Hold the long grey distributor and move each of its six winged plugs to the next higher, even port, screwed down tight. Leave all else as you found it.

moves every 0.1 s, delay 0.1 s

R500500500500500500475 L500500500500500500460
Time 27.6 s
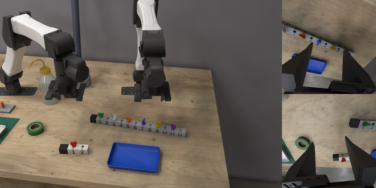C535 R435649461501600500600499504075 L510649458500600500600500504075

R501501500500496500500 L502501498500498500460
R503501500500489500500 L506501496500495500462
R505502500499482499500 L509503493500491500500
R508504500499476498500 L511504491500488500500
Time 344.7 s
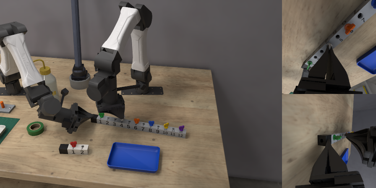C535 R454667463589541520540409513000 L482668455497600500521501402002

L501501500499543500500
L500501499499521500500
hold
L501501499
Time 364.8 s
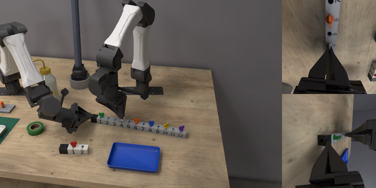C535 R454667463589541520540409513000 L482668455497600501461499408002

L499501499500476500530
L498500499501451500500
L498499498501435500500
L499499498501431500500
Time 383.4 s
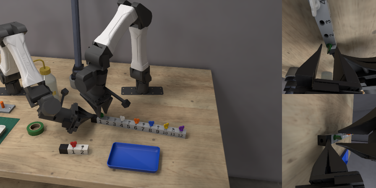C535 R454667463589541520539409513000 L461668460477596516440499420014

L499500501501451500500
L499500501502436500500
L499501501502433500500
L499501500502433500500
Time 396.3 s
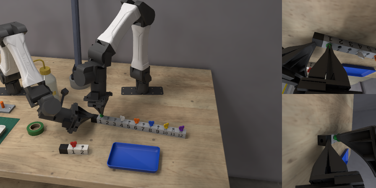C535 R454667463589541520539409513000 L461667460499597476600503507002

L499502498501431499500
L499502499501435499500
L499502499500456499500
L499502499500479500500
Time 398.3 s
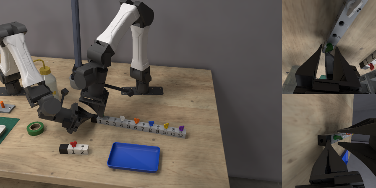C535 R454667463589541520539409513000 L461667460473596507473500404032

L500500499499544501500
hold
L500500500500506500500
hold
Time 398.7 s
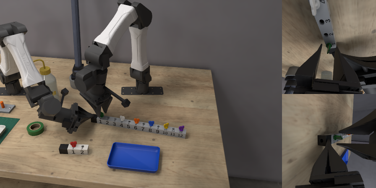C535 R454667463589541520539409513000 L461667460477596516439499421032

L500500500
L500500500500499500468
L500500500500498500500
L500501500500492500500
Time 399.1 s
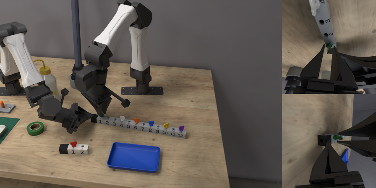C535 R454667463589541520539409513000 L461667460477596516439499421003

L500501500501472500500
L499501500502451499500
L499501500502437499500
L499501500502433500500
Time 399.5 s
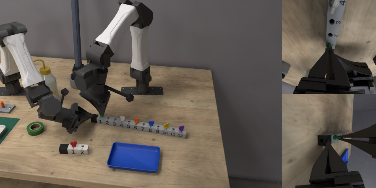C535 R454667463589541520539409513000 L461667460472596505487501401002

L499501499501432500500
L500501499501431500500
L500501499501432499500
L500501499501431499500
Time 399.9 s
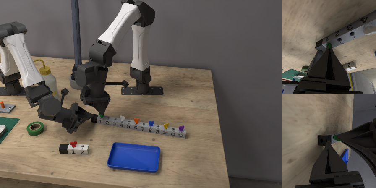C535 R454667463589541520539409513000 L461667460478596484568503427002

L500501499501431499500
L500502499501432500500
L500502499501431499500
L500502499502431499500
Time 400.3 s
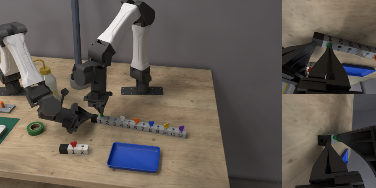C535 R454667463589541520539409513000 L461667460498597475600503507002

L500502499502431499500
L499502499501435499500
L500502499501456499500
L500501499500479499500
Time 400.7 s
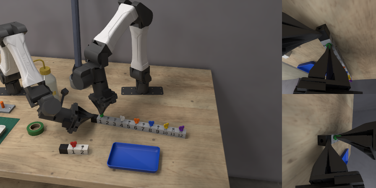C535 R454667463589541520539409513000 L460667460516597484565502576002

hold
hold
L501501499499524500530
L501500499498549500500
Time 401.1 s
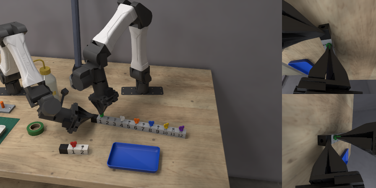C535 R454667463589541520539409513000 L460667460516597483568502574018

L501499499498566500500
L501499499498569500500
L501500500498569500500
L500500500498569501500
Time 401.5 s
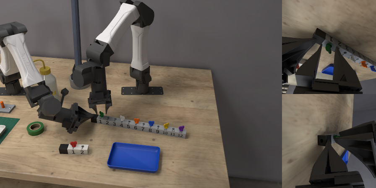C535 R454667463589541520539409513000 L461667460497597475600502496032

L500500500498569501500
L499499499498570501500
L499499499498570501500
L499499499498569501500
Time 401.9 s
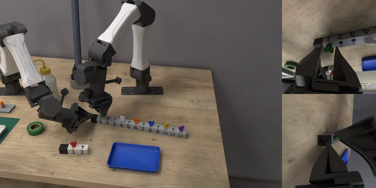C535 R454667463589541520539409513000 L461667460477596486559502419032

L500500500498569501500
L500500500498569501500
L500500500498569501500
L501500500498565501500
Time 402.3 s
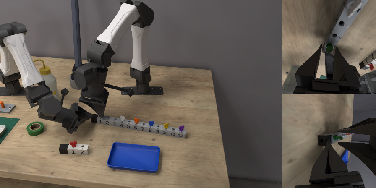C535 R454667463589541520539409513000 L461667460473596507473500404032

L500500500499544501500
L500500500
hold
hold
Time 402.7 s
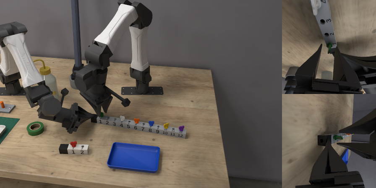C535 R454667463589541520539409513000 L461667460477596516439499421032

L500500500501500500468
hold
hold
hold
